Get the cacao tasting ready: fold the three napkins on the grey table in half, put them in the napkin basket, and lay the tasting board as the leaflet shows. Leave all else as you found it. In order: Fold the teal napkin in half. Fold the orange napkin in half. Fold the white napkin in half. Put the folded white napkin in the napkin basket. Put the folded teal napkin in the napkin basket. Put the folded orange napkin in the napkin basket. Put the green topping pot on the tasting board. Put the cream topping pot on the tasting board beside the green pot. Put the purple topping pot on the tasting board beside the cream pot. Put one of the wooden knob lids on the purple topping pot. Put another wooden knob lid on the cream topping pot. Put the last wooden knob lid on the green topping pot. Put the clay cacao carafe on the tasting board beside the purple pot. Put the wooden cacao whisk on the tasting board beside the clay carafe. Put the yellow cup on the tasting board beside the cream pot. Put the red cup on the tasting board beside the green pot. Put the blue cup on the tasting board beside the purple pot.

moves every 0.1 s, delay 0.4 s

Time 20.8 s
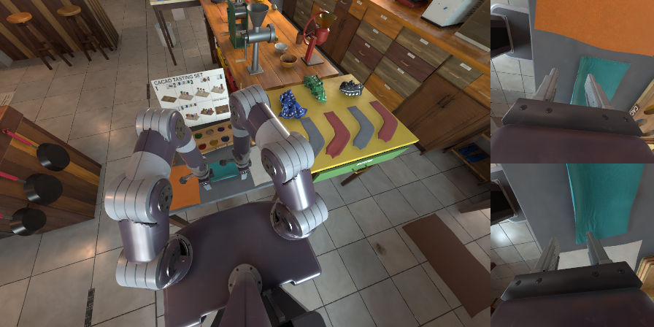C561 R497695346499600503469497595051e504569333 L453695331499600503469497595052e453570315

R499493500 L499493500499500500500
R499495500 L499495500
hold
L500499500
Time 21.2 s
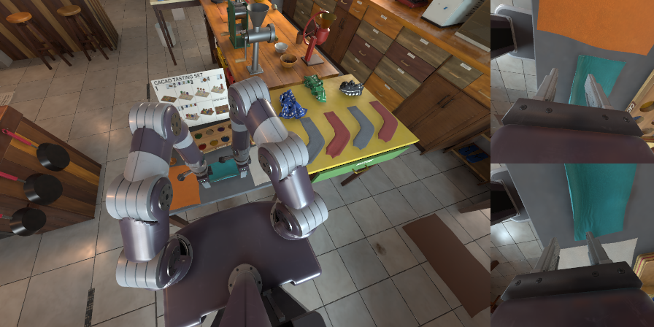C561 R497691346500600500469500595051e504565334 L452691332500600501469499595052e452566314

hold
hold
R490499498 L491499498
R479499496 L480499496500501500500
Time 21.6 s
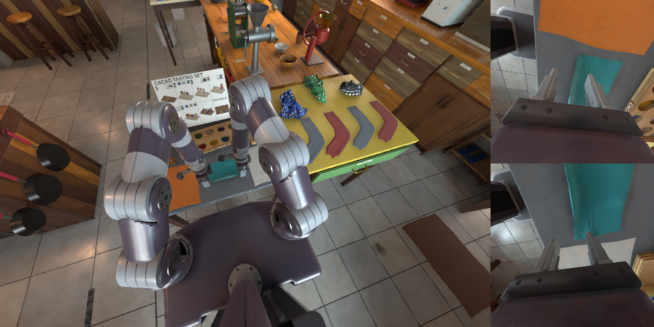C561 R497690347500600500469500595051e505564333 L452690332500600500469500595052e452565314

R468498494 L468499494
R461498492 L460498494
R457498491500501500500 L457498493
R457498492 L457498492
R458498492 L458499493500501501500
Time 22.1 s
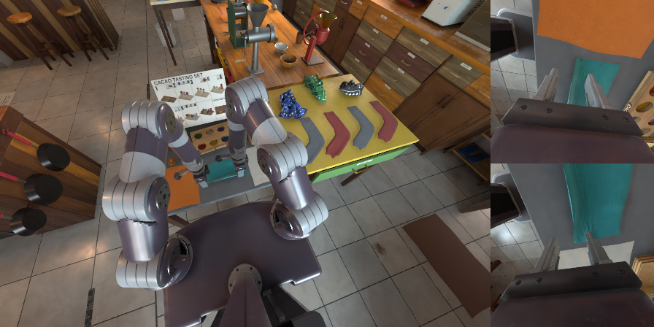C561 R491690346500600500469500595051e499565331 L446690331500600500470500595052e445565313

R458498492 L458498493
R458498492 L457498493
R458499492500501501500 L457498494
R458500492 L458500494
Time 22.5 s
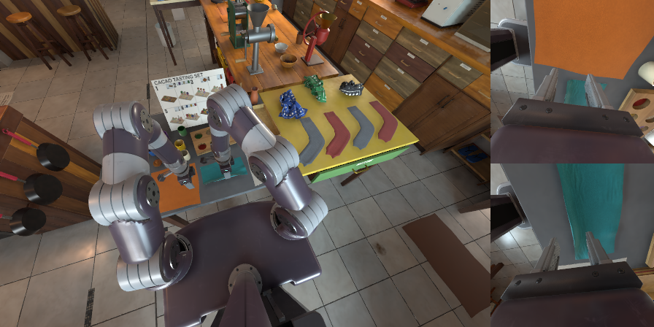C561 R474689343501600500470500595051e490567324 L429689329501600500470500595052e432564311

R459502493 L458502494500501501500
R460506494 L459507494
R461511494 L461511495
R463515495 L463514496
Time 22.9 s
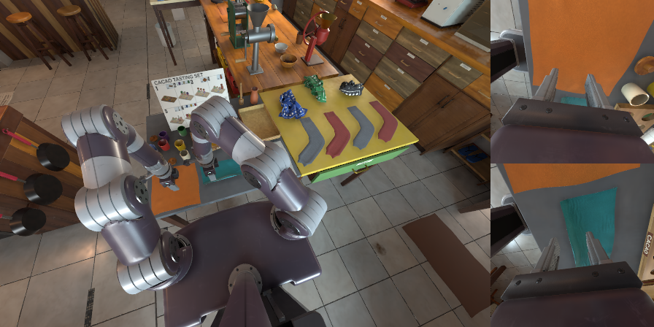C561 R453689339501600500471500596051e481571318 L409689326501600500471500596052e419565307

R467517495500501501500 L466517496
R476520497 L476520497
R486522498 L486522498
R495520499 L495519499
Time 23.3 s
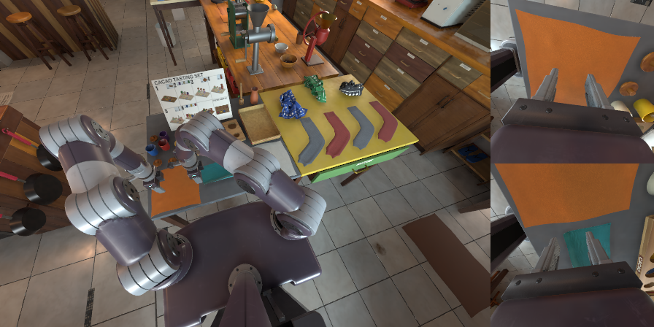C561 R438693337501600500471500596051e474582315 L394693324501600500472500596052e407571303

R500515500 L499515499
R502508500 L501508499
hold
hold
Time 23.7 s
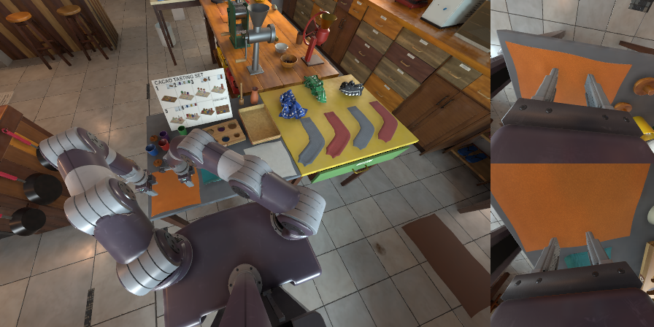C561 R429703336501600500472500596051e470593313 L384703323501600500472500596052e402580303

hold
hold
hold
L502498500
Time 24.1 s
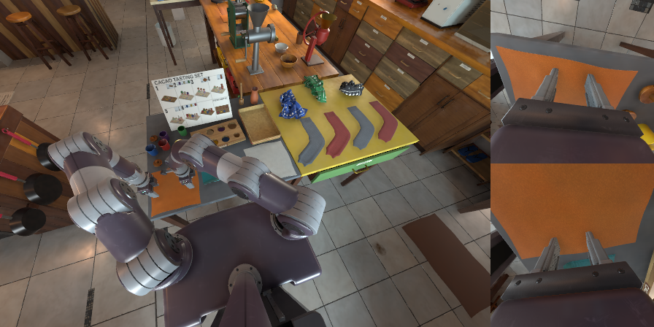C561 R429705336500600500472500596051e470595314 L384705323500600500472500596052e401582304

R502499500
L502499500
L501499500
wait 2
R501501499 L501501499
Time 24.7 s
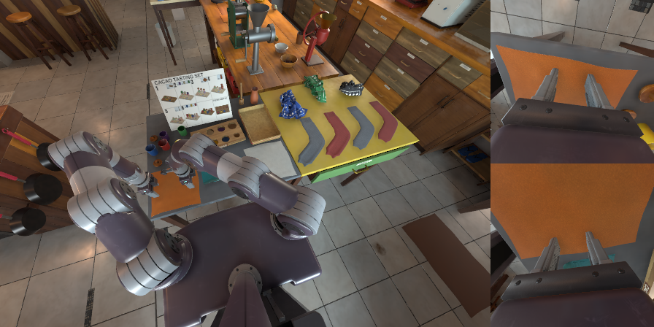C561 R429705336500600500472500596051e470595314 L384705323500600500472500596052e401582304

R502503499 L501503499
R502504499 L501504498
R501504499 L501503498
R501502499
hold
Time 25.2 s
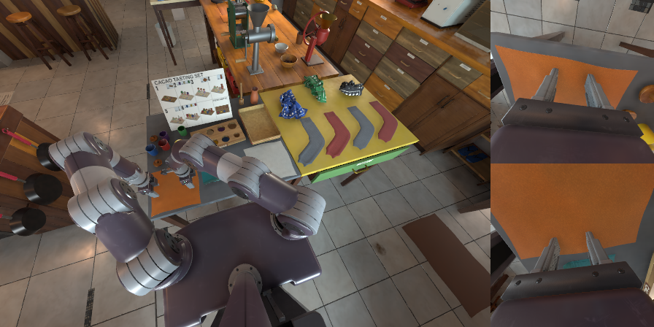C561 R429706336500600500472500596051e470596314 L384706323500600500472500596052e401583304

L502499500
hold
hold
hold
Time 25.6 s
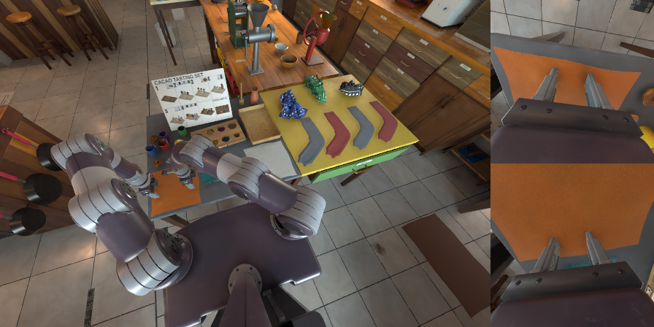C561 R429707336500600500472500596051e470597314 L384707323500600500472500596052e401584304

R501500499 L501499499
R501501499 L501501499
R501502499 L501502499
R502503500 L501502499
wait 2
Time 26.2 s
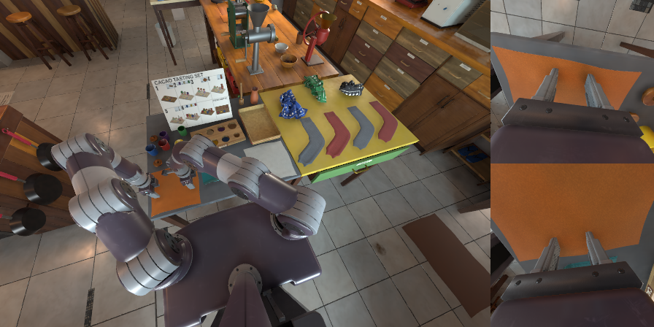C561 R429707336500600500472500596051e470597314 L384707323500600500472500596052e401584304

R502503500500500500492 L501502499500500500491
hold
R501502500
hold
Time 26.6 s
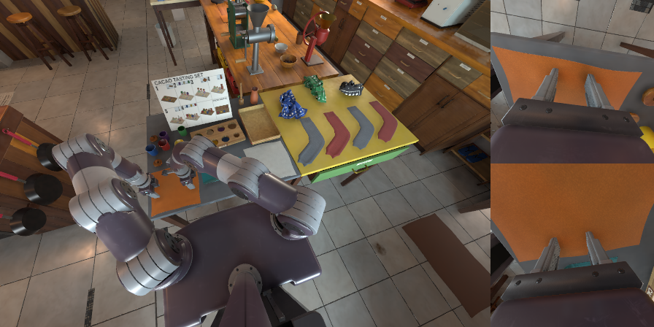C561 R429708336500600500472500596051e469598314 L384707323500600500472500596052e400585305

R501502500500499501494 L501502500500500500495
hold
L501501500
hold
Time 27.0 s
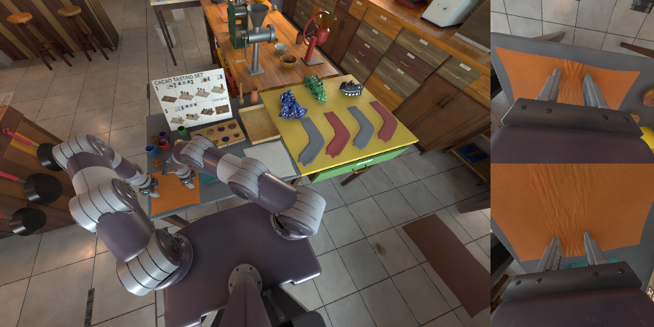C561 R429708336500600500472500596044e469598315 L384707323500600500472500596044e400585305

R501501500501500500493 L501502499501500500492
hold
R501502500 L501501499500500500500
hold
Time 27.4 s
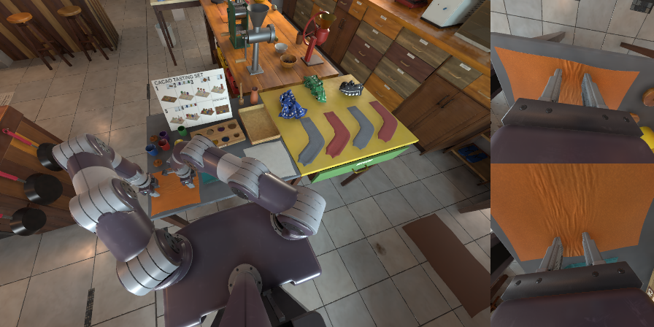C561 R429708336500600499471500596039e469598315 L384707323500600500472500596039e400585305

R501502500500500500493 L501502500500500500495
hold
hold
L501501500
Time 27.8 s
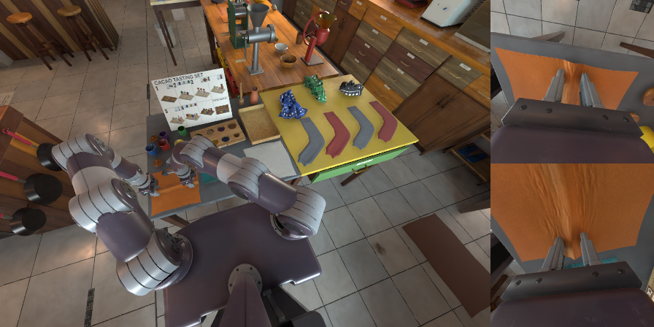C561 R429708336500600500471500596033e469598314 L384707323500600500472500596031e400585305

R501502500500500501494 L501501500500500500492
hold
L501502499
hold
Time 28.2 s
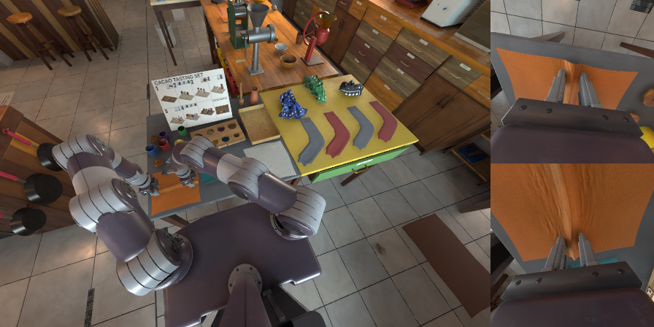C561 R429708336501600500471500596027e469598315 L384707323500600500472500596027e400585305

R501502500500500500492 L501502499500500500494
hold
hold
L501501499
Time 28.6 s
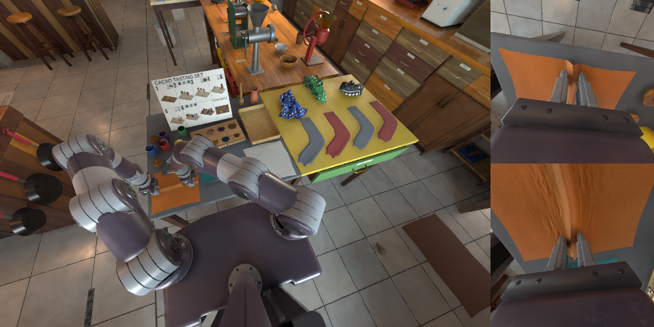C561 R429708336500600500471500596021e469598315 L384707323500600500472500596020e400585305

R501502500501500500495 L501501499500500500494
hold
R501502500500500501500 L501502499
hold
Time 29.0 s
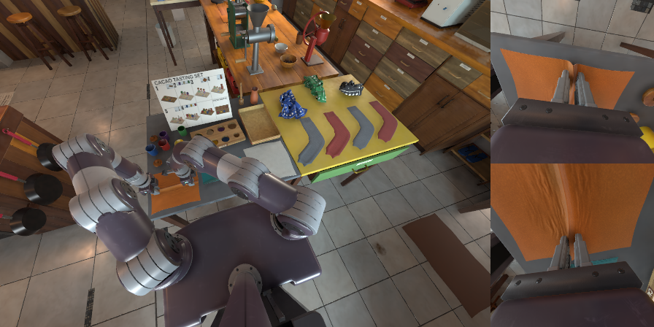C561 R429708336500600499471501596014e469598315 L384707323500600500472500596015e400585305

R501502500500500500497 L501502500500500500497
L501502500500500500497
R501502500500500500504
hold
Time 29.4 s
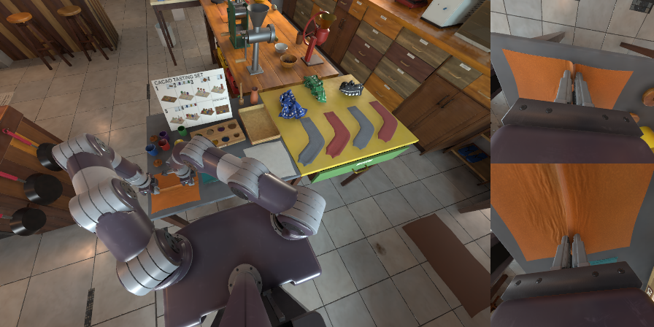C561 R429708336500600500471500596009e469598315 L384707323500600500472500596009e400585305

R501502499500500501495 L501501499
hold
L501502499500500500495
hold
hold
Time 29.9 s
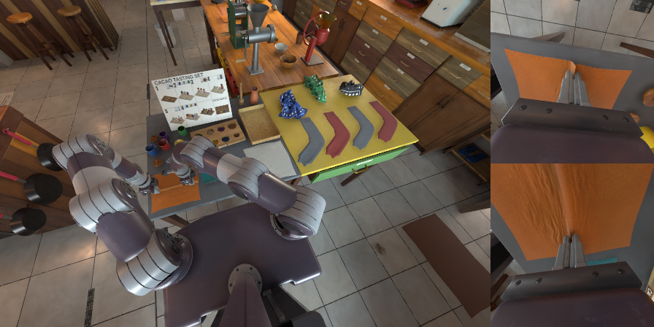C561 R429708336500600500471500596002e469598314 L384707323500600500472500596003e400585305

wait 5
R501496500 L501495500
R501489501 L501489500
R502480501 L501481500
R502475500 L502475499
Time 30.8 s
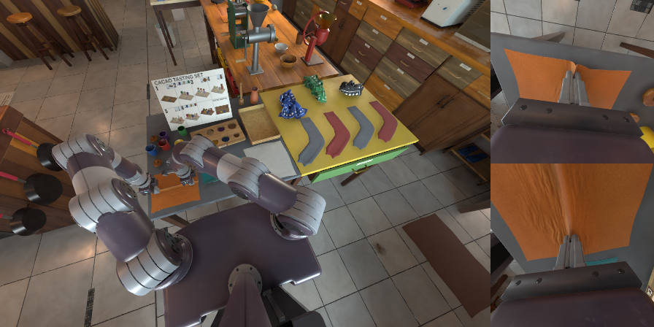C561 R429708336500600500471500596002e469598314 L384707323500600500472500596002e400585305

R502473501 L501473500501499500500
R500473503501500499500 L500474502
R499475507502500500500 L499475505502499500500
R498476509503499500500 L498476508502499500500
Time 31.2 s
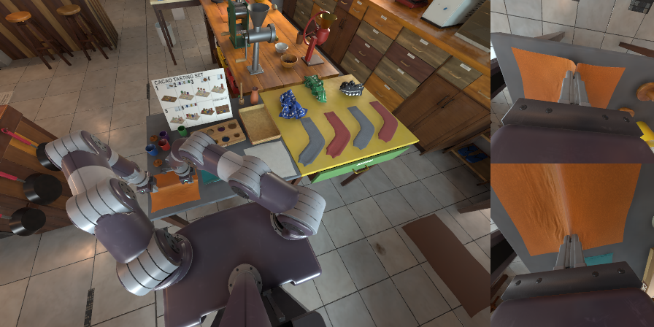C561 R430701336499600500471500596002e471591314 L384700323500600500472500596002e402578303

R498476511503499501500 L498476510503499501500
R498476511504499501500 L498476510504500501500
R498478513504499501500 L497477511504500501500
R496480515505499501500 L496480514504499501500
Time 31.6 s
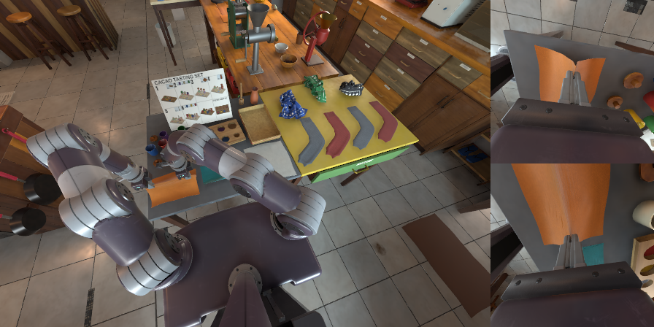C561 R428690339499600502471497596002e473584314 L384690325500600503470497595002e404570300

R495485519506500501500 L495485519505499502500
R495489523506500501500 L494490522506500502500
R495493522506500502500 L494492522506500502500
R495494519506500502500 L495493519506500502500
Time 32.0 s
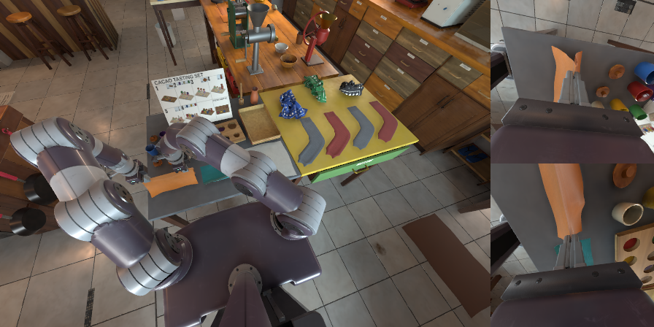C561 R426681345497600508469491595002e474579314 L382681331498600508470491595002e407564298

R497495514505500501500 L496495514505500502500
R498496510503500501500 L498496509503500501500
L499497505
hold
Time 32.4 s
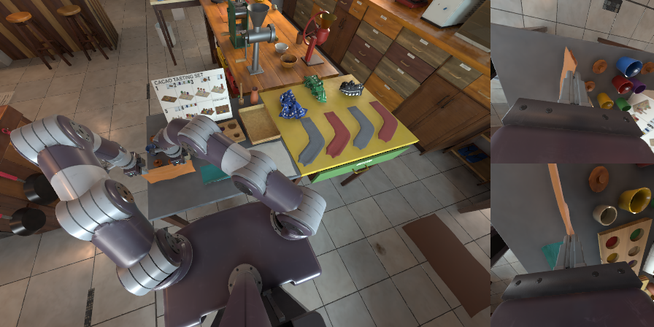C561 R424678354495599516470483594002e475580315 L379677339495599516470483594002e408564299

L501499500501500501500
hold
hold
L501499499500500500500
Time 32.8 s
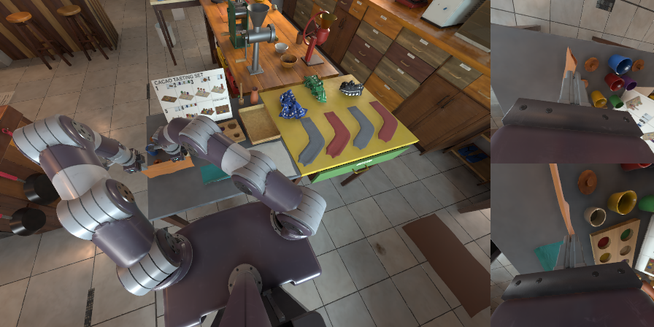C561 R423677357494598519470481593002e475581316 L378677342495598519470481593002e408564299

R502499500
hold
R502502497 L502501497
R503505494 L503505494
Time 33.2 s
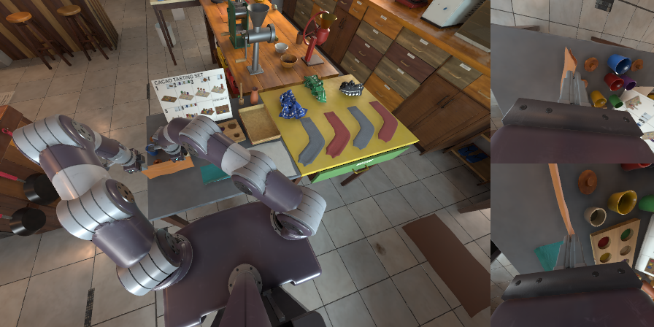C561 R423677357494598519470481593002e475581316 L378677342494598519470480593002e408564299

R504508491 L503509491499500500500
R505510489 L504511489
R505511487 L505511487499500500500
R505510486499500500500 L506510486499499500500
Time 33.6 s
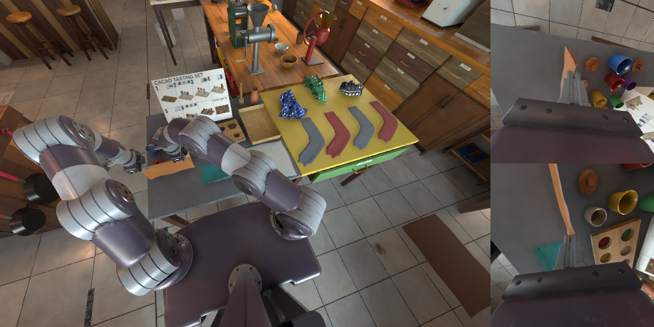C561 R423678356494598518470481593002e475581316 L378678341494598519470480593002e407564299

R506509486498500500500 L505509485498500500500
R506509486 L506509485498500500500
R506510486499500500500 L505510486
R505512486499500499500 L505511486499500500500
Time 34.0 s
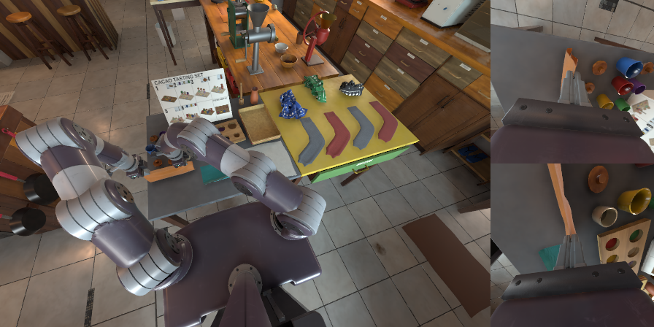C561 R425683351494598518470481593002e474581314 L380683337495598518469482593002e406566299

R505512487498500499500 L504512487498500500500
R505513488 L505512487
R505513488499500500500 L505512488499500500500
R505512488499500500500 L505512488499500500500
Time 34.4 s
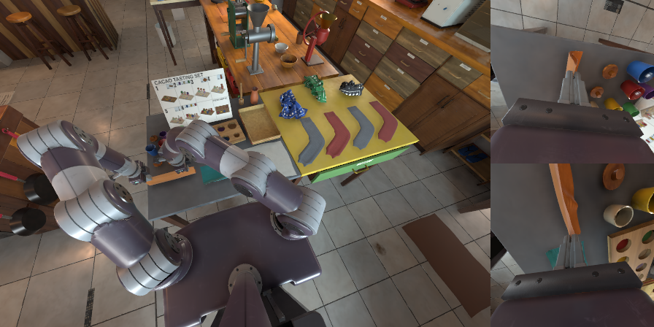C561 R426688345495599516470483594002e473582312 L382688331495599516470484594002e405568299

R504512488499500500500 L504512488499500500500
R505512488499500500500 L504513488499500500500
R505513489499500500500 L505513488
R505513489499500500500 L505512488499500500500
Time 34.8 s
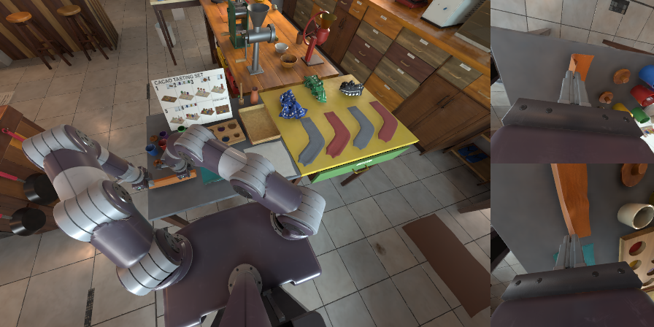C561 R428694340496599514470485594002e471584311 L384694325496599513469486594002e404572299

R505513488499500500500 L505512488
R505512488499500500500 L505512488499500500500
R504511489499500500500 L504511488499500500500
R504509490498500500500 L504509489498500500500
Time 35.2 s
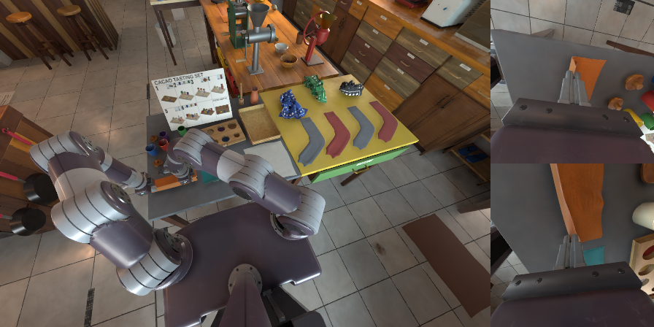C561 R430699336496599513470487594002e470587310 L385699321496599512469487594002e403576298

R504506492 L504506492
R503504494 L503504494
R502503497 L502502497500500500500
L501500499
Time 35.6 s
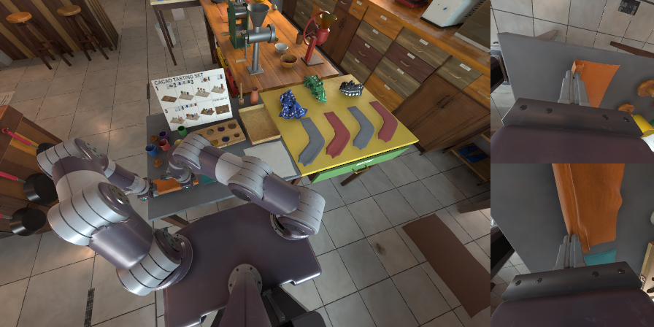C561 R431704332496599511470489595002e469590309 L386704317497599510469490595002e402580297

hold
hold
R502498496499500499510 L502499496499500499510
R503498493498499499528 L503499493498500499528
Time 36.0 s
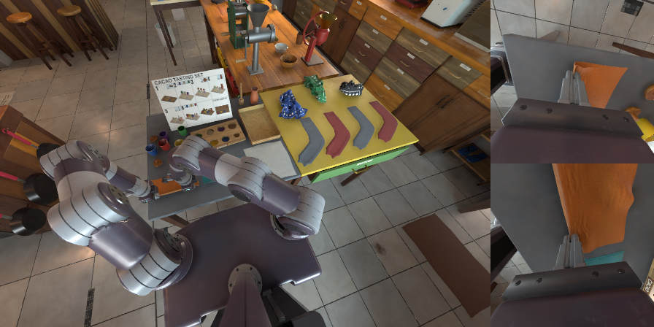C561 R431706330496599510470489595002e469591308 L387706315497600509469490595002e402581296

R504498490497499499500 L504499490498500499500
R505498487496500499503 L505499488498500499503
R506498486497500499500 L506499486497500499500
R506498487497500499505 L505498486497500500506
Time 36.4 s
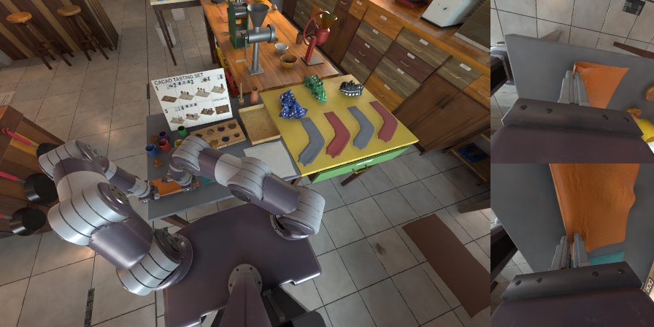C561 R432706329497600509469491595030e469590308 L387706314498600508469492595029e402581297

R505497488497500499500 L505496487497500500500
R504494489497500499507 L505494489497500499506
R504491491497500499500 L504492491
R503489494 L504490493498500499500
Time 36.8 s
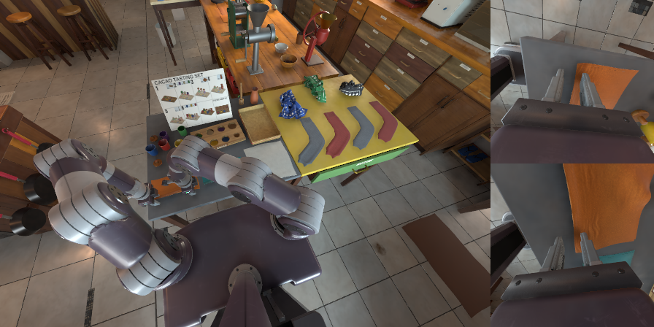C561 R434705323499600503469496595038e469589307 L389705308499600504469496595038e400580297

R503488497 L504488497
R503488500499500500504 L503488500499500500505
R502487503 L503488502
R503487503 L503488503
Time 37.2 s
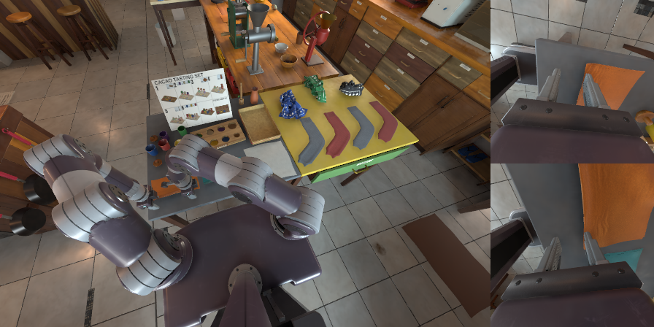C561 R435702320500600501469499595045e469585306 L390702306500600501469499595044e398576297

R502488503 L503488502
R502490502500500500503 L502489501
R501491501 L501492501
R502494501 L501494501500500500503
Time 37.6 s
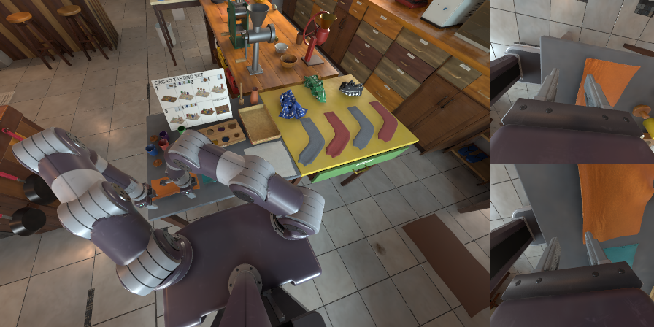C561 R436697321500600500469500595049e471581306 L391697306500600501469499595049e399571298

R502497500
hold
R501499499 L501499500
hold
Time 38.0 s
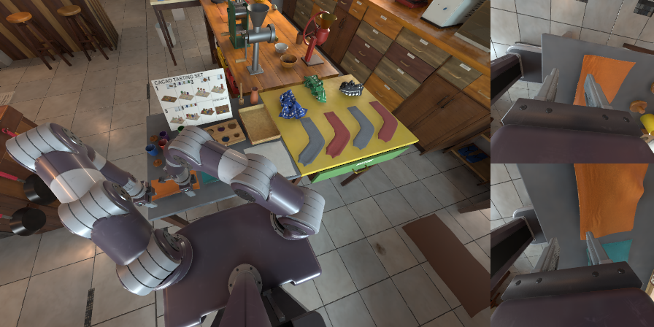C561 R436694322500600500469500595052e472578306 L391694307500600500469500595052e400568298

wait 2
R510497506 L510497506
R520495513 L520495513
R529493520501501500500 L530492520
R536491525 L536491524
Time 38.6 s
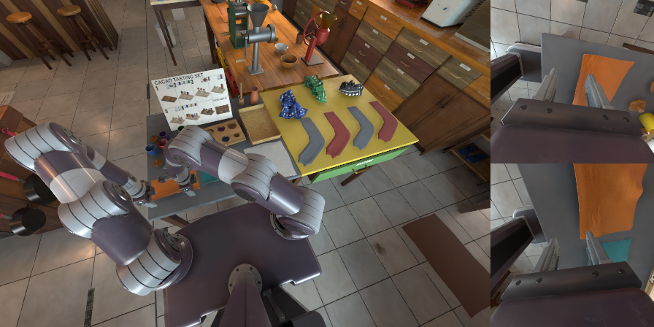C561 R436694322500600500469500595052e472578306 L391694307501600500469500595052e401568298

R539491526 L539491526
R540492525 L540491526500500501500
R541494523 L541493524
R543496521 L543496521
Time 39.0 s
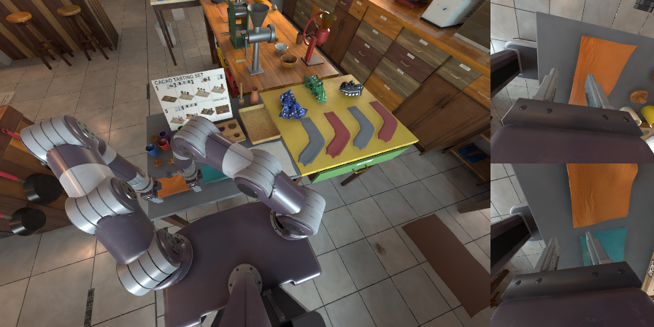C561 R447691330500600500469500595052e477573312 L402691315500600500469500595052e410565304

R544497518 L545498518500500499500
R546499517 L546499517
R546499517501501499500 L547500517
R546499517 L547500517
